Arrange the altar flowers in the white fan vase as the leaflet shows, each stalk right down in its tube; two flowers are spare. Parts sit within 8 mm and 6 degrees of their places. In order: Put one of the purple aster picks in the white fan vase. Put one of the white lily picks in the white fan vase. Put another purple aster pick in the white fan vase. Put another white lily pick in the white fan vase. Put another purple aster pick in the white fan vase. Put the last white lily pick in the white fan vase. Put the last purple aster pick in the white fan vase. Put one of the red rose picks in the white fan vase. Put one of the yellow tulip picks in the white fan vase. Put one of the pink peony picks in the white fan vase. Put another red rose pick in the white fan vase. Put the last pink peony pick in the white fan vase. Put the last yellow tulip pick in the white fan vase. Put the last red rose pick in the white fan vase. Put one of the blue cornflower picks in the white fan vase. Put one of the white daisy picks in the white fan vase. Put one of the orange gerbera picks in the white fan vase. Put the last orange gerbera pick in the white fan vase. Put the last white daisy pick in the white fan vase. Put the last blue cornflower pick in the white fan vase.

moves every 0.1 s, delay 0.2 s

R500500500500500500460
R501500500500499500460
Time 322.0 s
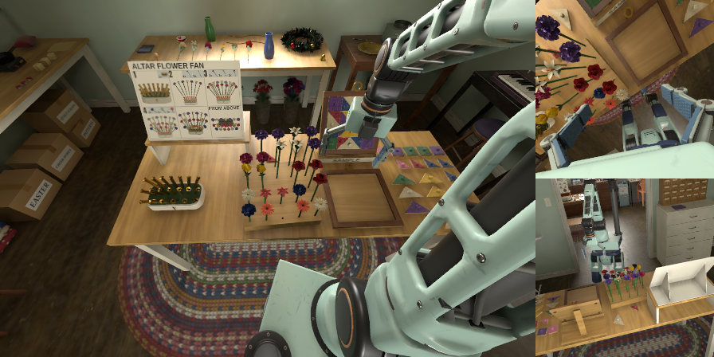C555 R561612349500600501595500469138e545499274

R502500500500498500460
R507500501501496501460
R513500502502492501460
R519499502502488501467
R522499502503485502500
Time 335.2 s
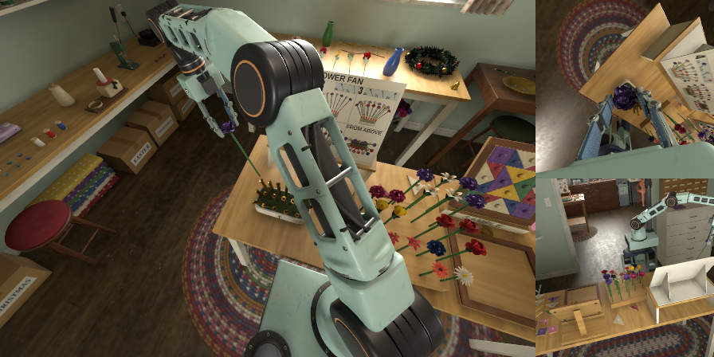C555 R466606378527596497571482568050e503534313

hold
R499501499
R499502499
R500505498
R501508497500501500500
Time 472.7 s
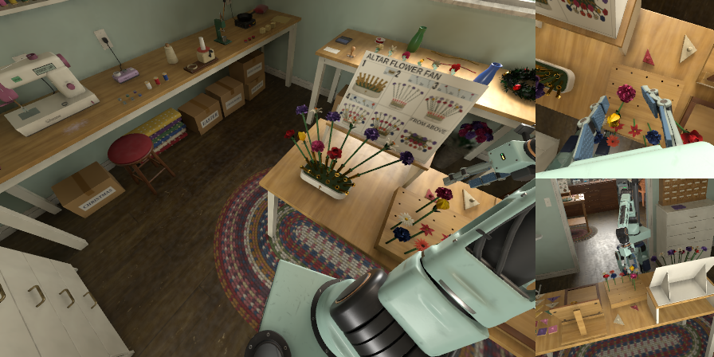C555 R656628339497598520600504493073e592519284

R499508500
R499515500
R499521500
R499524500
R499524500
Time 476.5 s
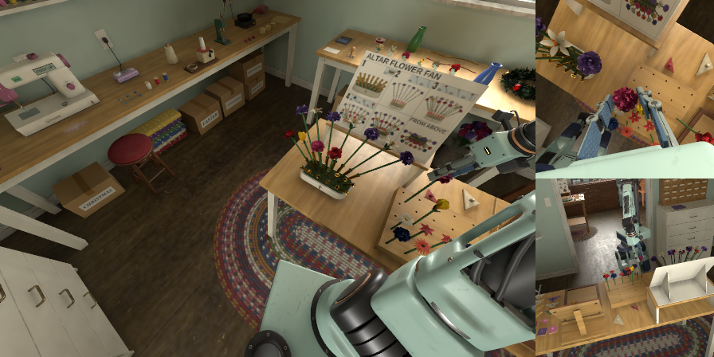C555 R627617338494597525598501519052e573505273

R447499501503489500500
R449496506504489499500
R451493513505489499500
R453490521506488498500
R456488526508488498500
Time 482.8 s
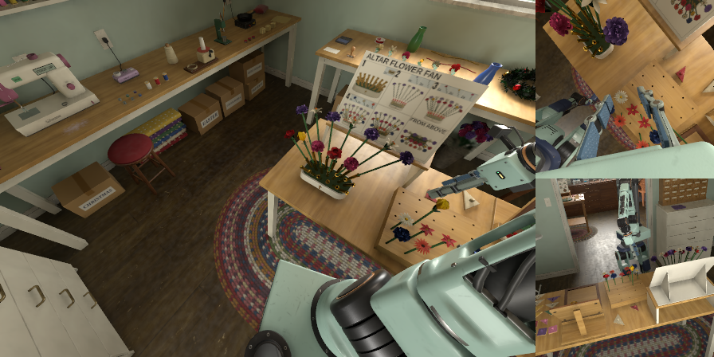C555 R634619327486597522588502547057e581508272

R521507499
R509507500499500499500
R503505500
hold
hold
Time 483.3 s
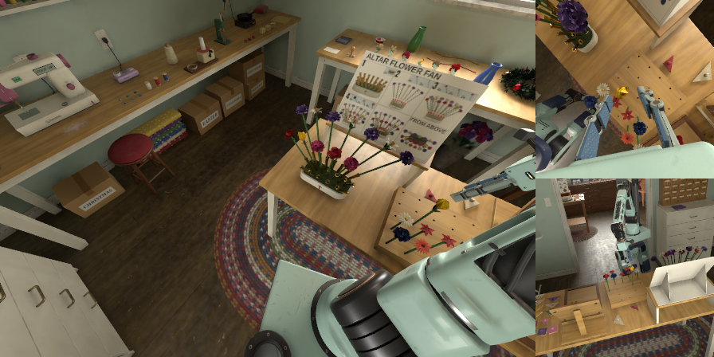C555 R647623326486597518590504544057e589514276

hold
R498503500
R495506500
R490512501
R488518501
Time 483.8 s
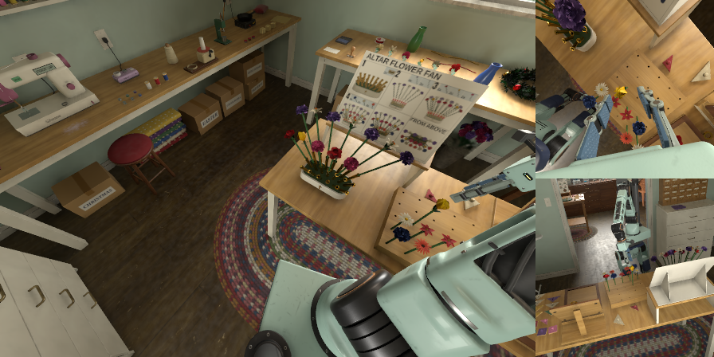C555 R646624326487597518590504544057e588514276

R491523500
R496525500
R499523500
R500518500
R500511500
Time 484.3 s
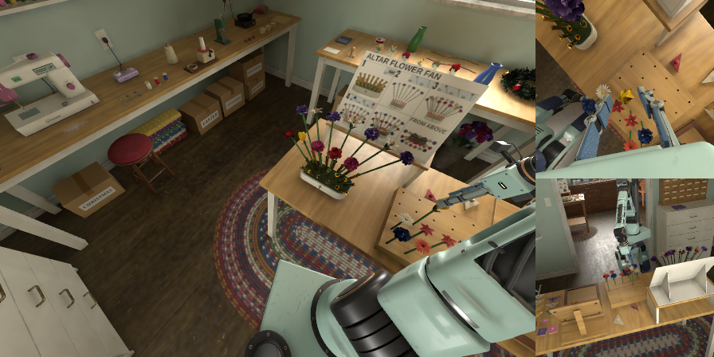C555 R642635326487597518589504544057e591516277

R500505500
hold
hold
R500500499500501500472
hold
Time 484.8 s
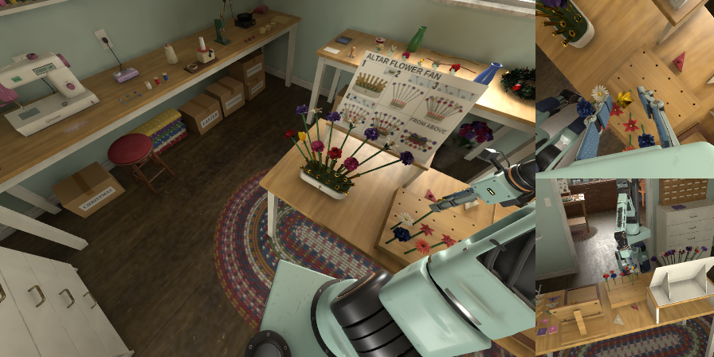C555 R642639326487597518590504544057e592517278

R500500500500500500500
hold
hold
hold
R500500500500500500492
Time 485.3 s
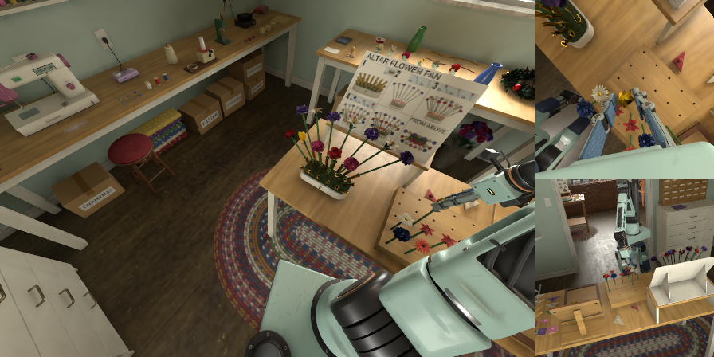C555 R642639326487597518590504544035e592517278

hold
hold
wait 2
R500498500
R500495500
R500489500
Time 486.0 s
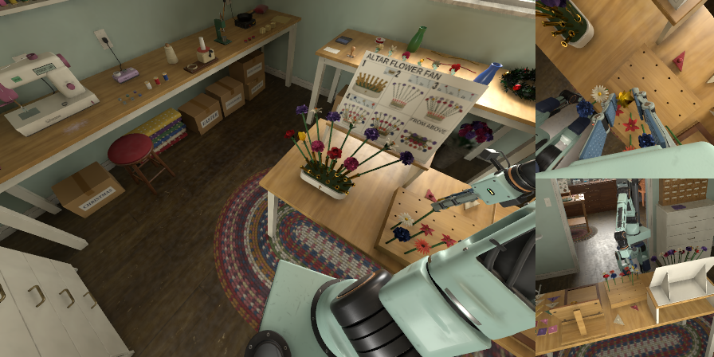C555 R642639326487597518590504544035e592517278

R499481500
R498470500
R498462501
R496458502501500501500
R492460503502501502500
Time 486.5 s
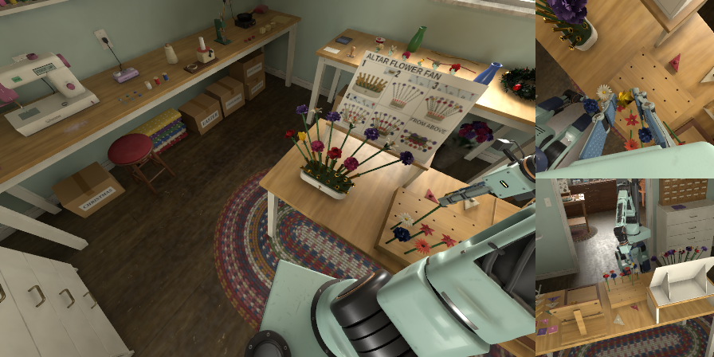C555 R642626326487597518590503544035e586512275

R482467506504501503500
R472476509506501504500
R464485512508501505500
R459491513510501506500
R457495514510501506500
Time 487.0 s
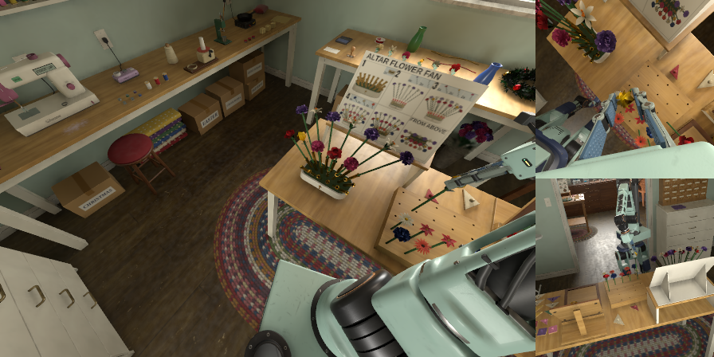C555 R630610330483594528591504542035e576505269

R456496515510501506500
R455496515511501506500
R456497515511501506500
R458501515510502506500
R462505515509501506500
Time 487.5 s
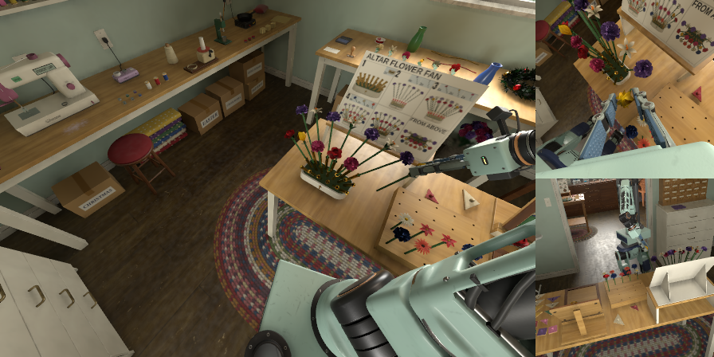C555 R605608338474585546591505541035e565500263

R471509513507500504500
R481513511504500503500
R489513508
R496510505
R499505502
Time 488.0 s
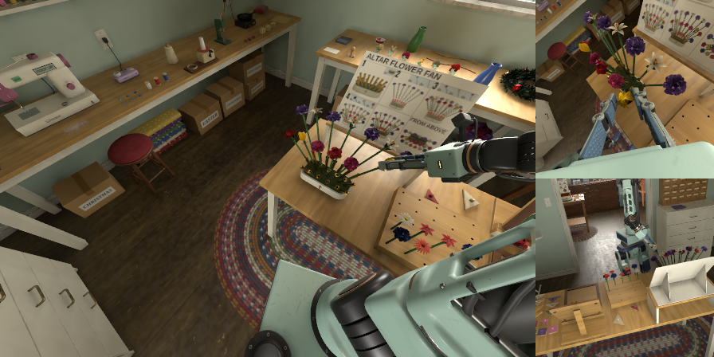C555 R591613345469577555591507541035e564500263

R500502501
hold
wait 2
R500501500
R500503501500501499500
R500506503
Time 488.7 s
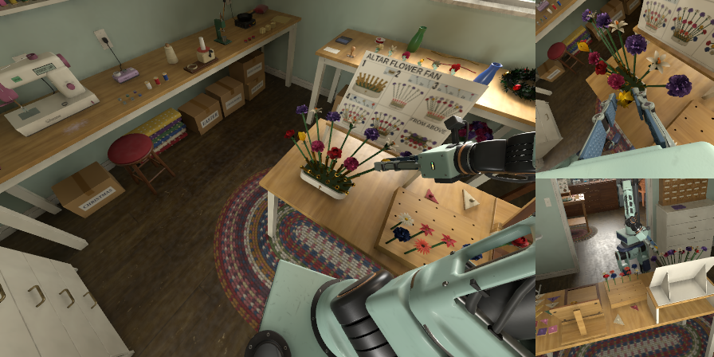C555 R591615345469577555591507541035e565500264

R499508504499500499500
R499510504
R498511504
R498513506
R498515507
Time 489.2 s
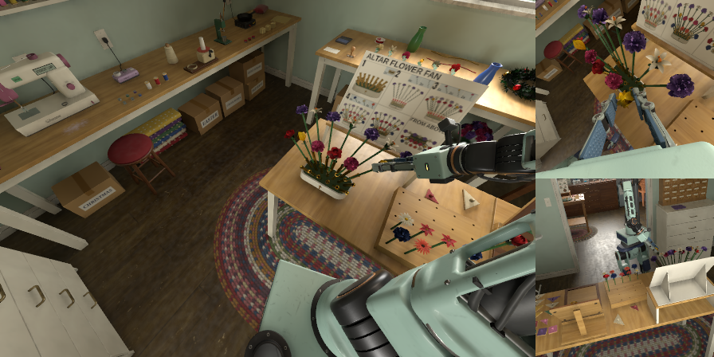C555 R590619347470578554591507540035e568501266

R497517507
R497517507
R497515506
R498512504
R499507502
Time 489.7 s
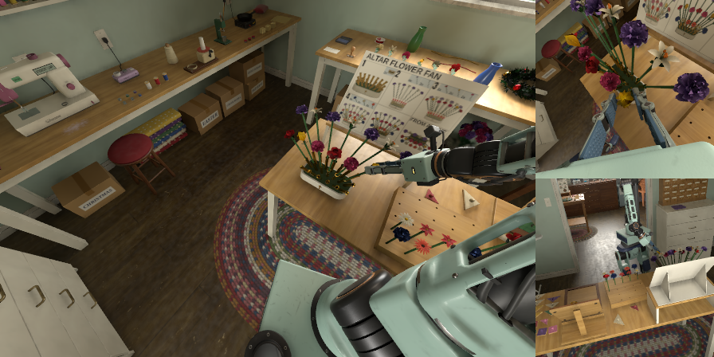C555 R589628351470578555591507540035e575505271

R499505502
hold
hold
hold
R498505503500500499519
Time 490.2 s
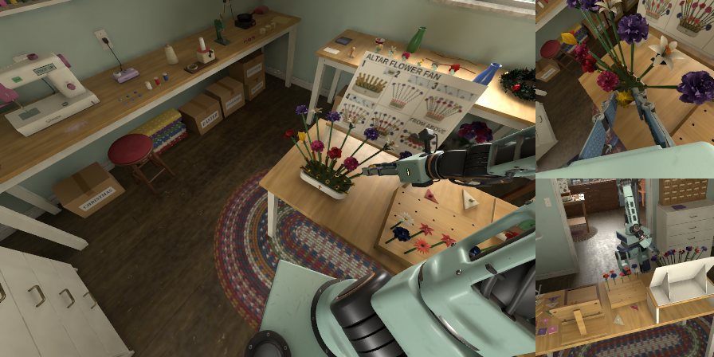C555 R589629352470578555591507540035e576506272

hold
R498505503499500500500
hold
R498505502
hold
hold
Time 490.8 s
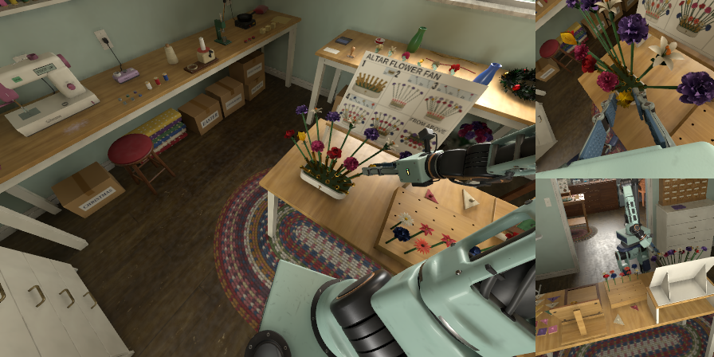C555 R589630352471579555591506540039e576506272

hold
hold
hold
R501497499
R502492496
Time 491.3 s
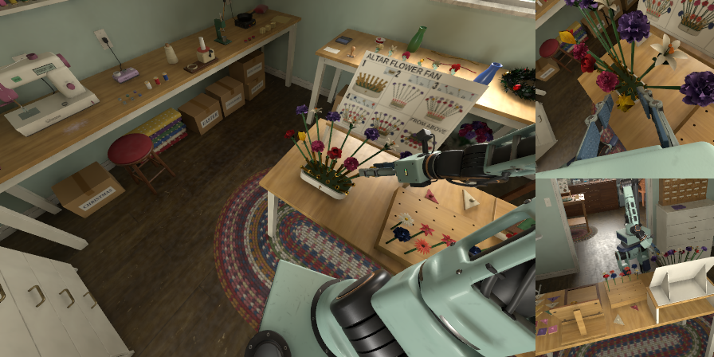C555 R588631352471579554591507540054e576506272

R504484491
R508476486
R516476478498501499500
R524482471497501499518
R531491466496502499500
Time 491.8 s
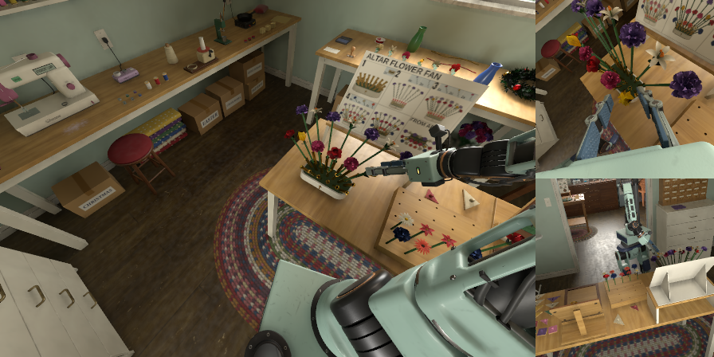C555 R593621345472579554592506539054e569502266

R536499463494502499500
R538502461494502498500
R539504461494503498500
R539504461493503498500
R538503463493502498500
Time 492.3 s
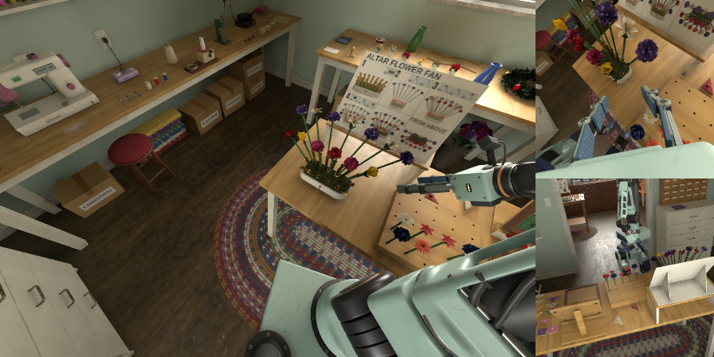C555 R612619325477585547594507534072e570501262

R541503466494502498500
R544504470494503497500
R547504478493503497500
R550503485493503498500
R552503489494503498500
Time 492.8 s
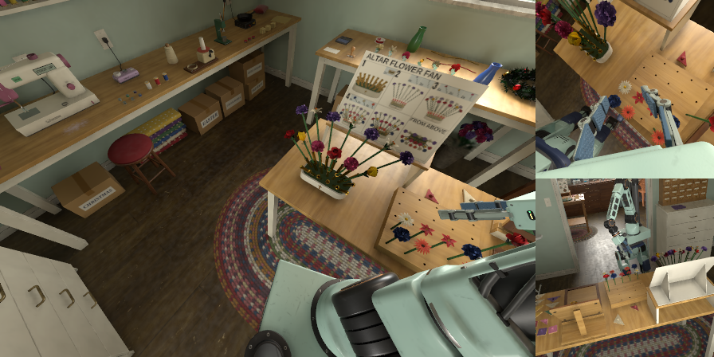C555 R636621308482591538595507529072e580505262

R553504490494502497500
R554503490494502497500
R553503491494503497500
R553503491494503497500e528526512
R551504491495503497500e528528511
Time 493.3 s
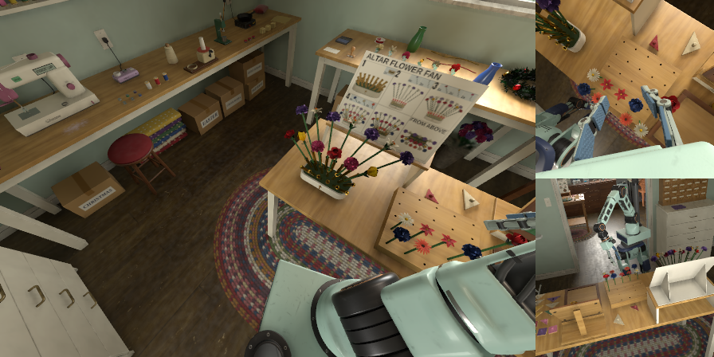C555 R665622302487595527597506524072e597517267

R544506493496503497500
R536508494496502497500
R523508496
R511508499
R503505500500501499500
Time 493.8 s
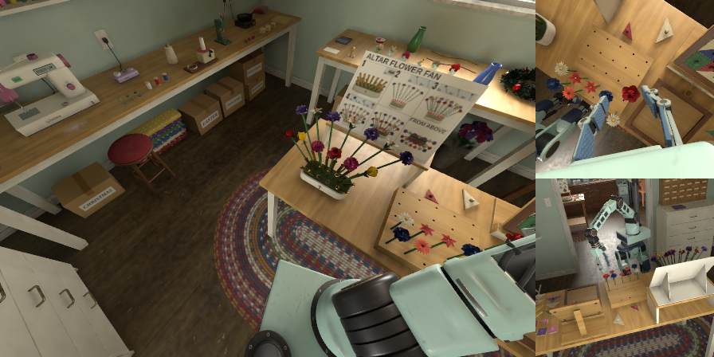C555 R686625298491598520598505520072e609530271

R500503500
hold
hold
hold
hold
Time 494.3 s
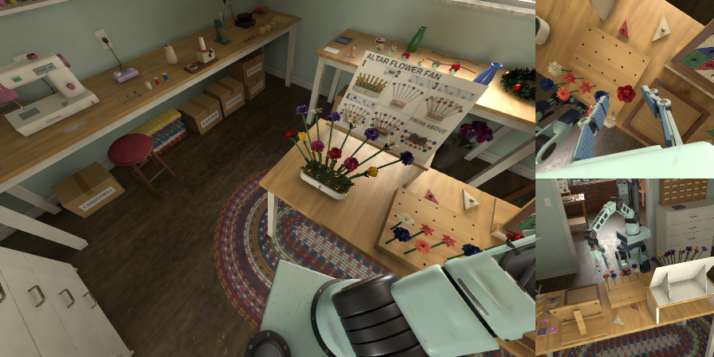C555 R688627298492598520598504519072e611532271

R500503501
R500507501
R499514501
R498521500
R499524500
R499524500
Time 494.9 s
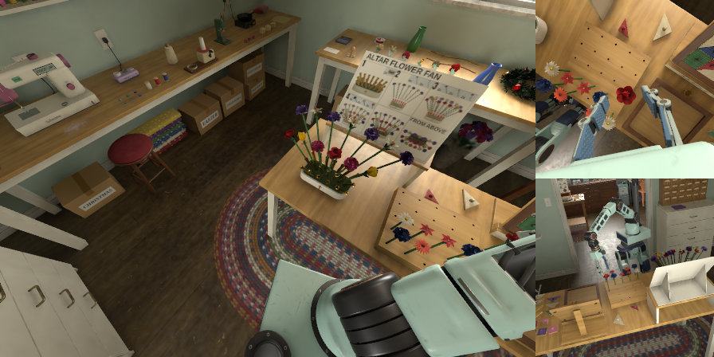C555 R687633298492598520598504519072e612534271

R499520500
R500515500
R500509499
R500504499
R500501500
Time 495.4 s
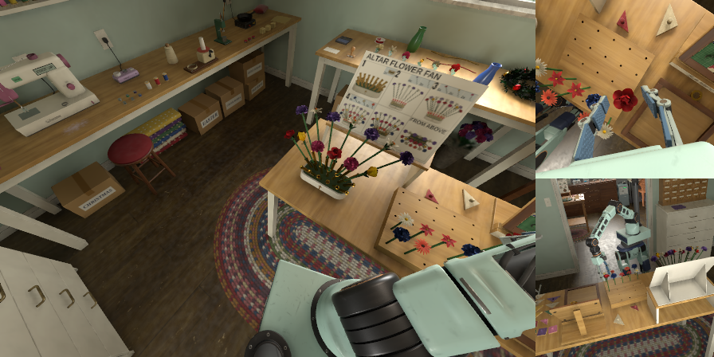C555 R687643298492598520598504519072e614538271

hold
R500500500500500500472
R500500500
hold
hold
hold
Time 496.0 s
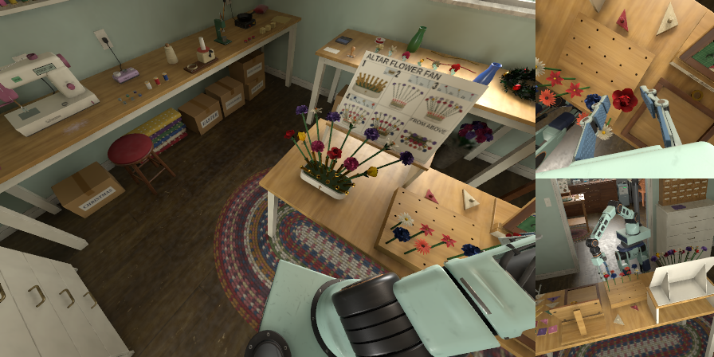C555 R687643298492598520598504519056e614538271

hold
R500500500500500500493
R500500500500500500504
hold
hold
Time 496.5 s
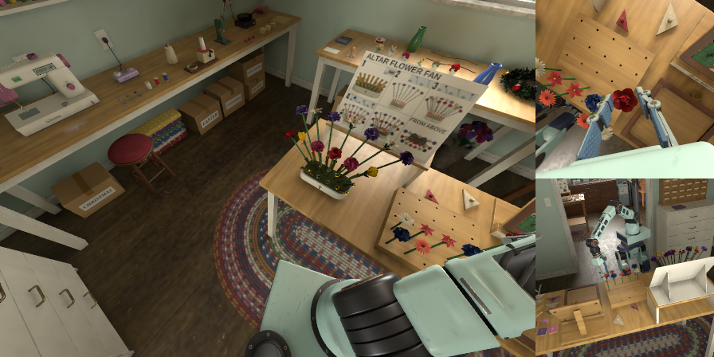C555 R687643298492598520598504519050e614538271

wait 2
R500498500
R500495500
R500487500
R501479500
R501468500500499500500
R501459501
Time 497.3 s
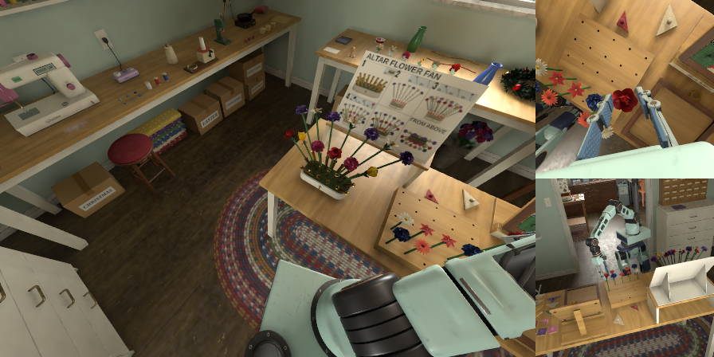C555 R687641298492598520598504519050e613536271

R496457503501499501500
R490460505502498501500
R478471510504498502500
R465482515507498504500
R456491519509497504500
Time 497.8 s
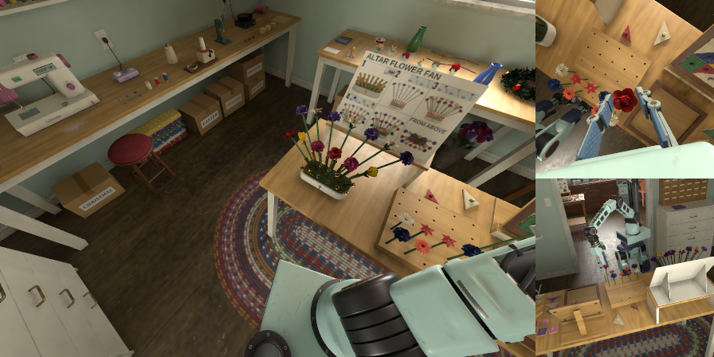C555 R685620299491597522598504521050e608528270

R452496519509497505500e475477495
R450499521510497505500e476481496
R450499522510497505500e478483494
R450500521509497505500
R451500521509497505500
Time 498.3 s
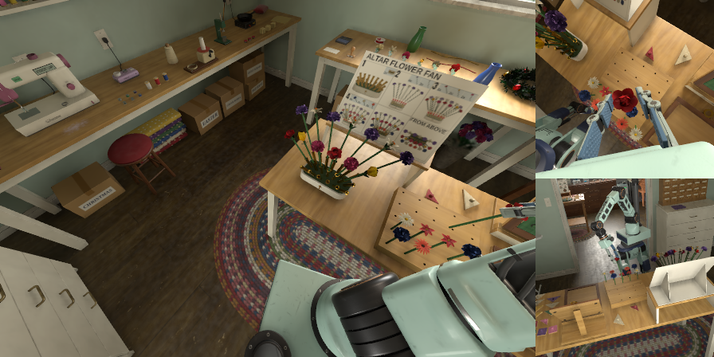C555 R659614310483591538596507527050e592513266

R451501521510497505500
R451502521510497505500
R452503522510497505500
R452503523509496505500
R454505522509497505500
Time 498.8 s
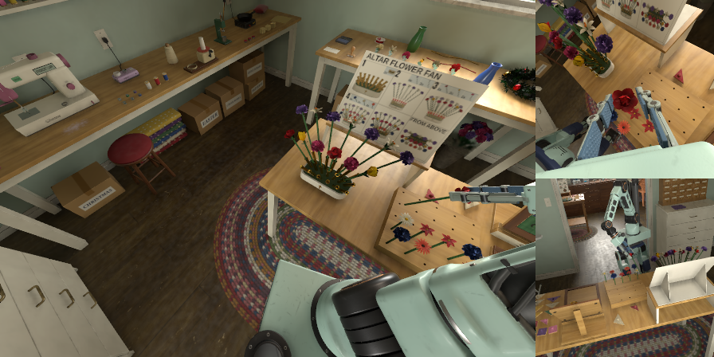C555 R631615322473581552594509534050e582507262

R457507521508497504500
R465511520507498503500
R475514517504499502500
R486513512502499501500
R493509507
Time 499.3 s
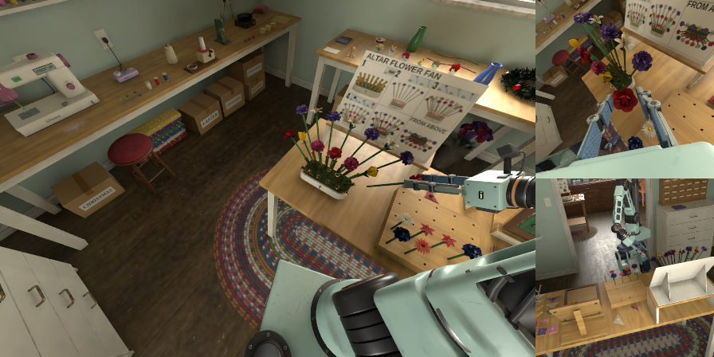C555 R609620334465570562591510540050e581506263

R497506503
hold
R500501500
R500500500
hold
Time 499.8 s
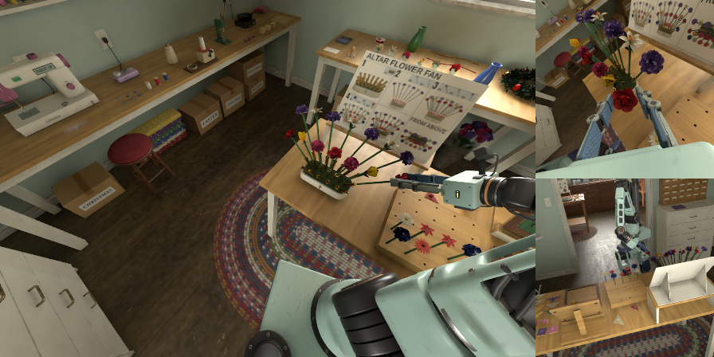C555 R606624337464570562591510541050e583507264

hold
R500501500
R499503501
R498506502
R497508504
R497510505
R497510506
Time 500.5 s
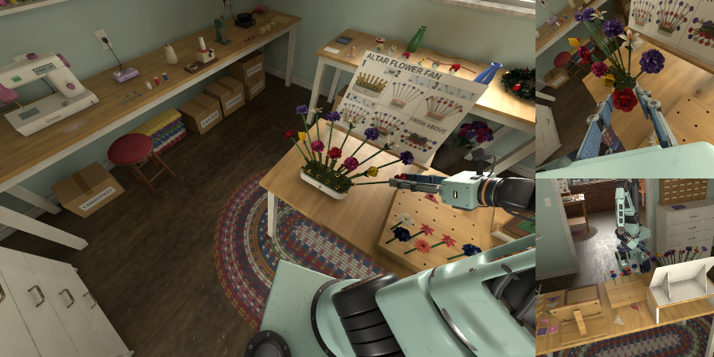C555 R605625337464570562591510541050e584508265

R496512507
R495514508
R494515509
R494516508
R495513507
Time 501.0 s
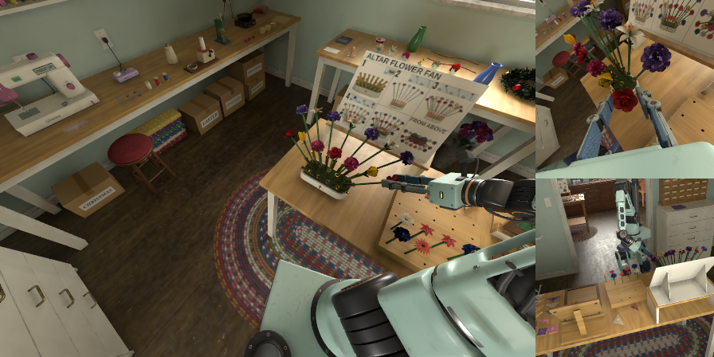C555 R603632341464569562591510541050e589512268

R497510505
R498506504
R498505503
hold
hold
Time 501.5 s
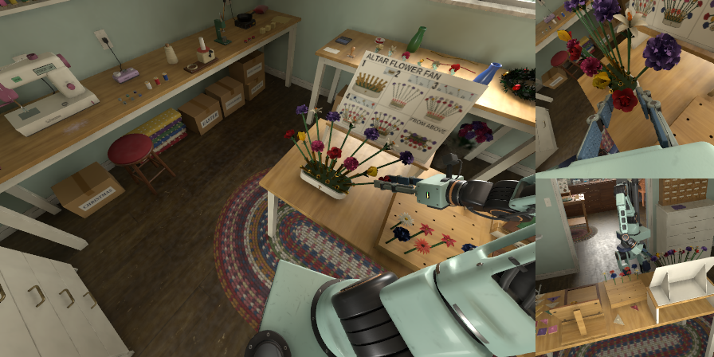C555 R601637344464569563591510541050e592514271

R498505503499500499518
hold
hold
hold
R500499499
